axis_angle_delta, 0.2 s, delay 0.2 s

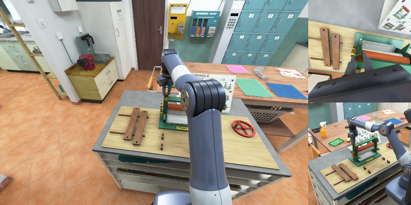R 613 168 228, 0 0 -100, 46 -89 0, 22. Base. Camera 25 165 662, 75 10 -66, 14 -99 0

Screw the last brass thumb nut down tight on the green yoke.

position: 0.0 0.1 0.0; rotation: 0.02 0.98 0.20 0.1; gripper: 3.7
base: 0.0 0.0 0.0
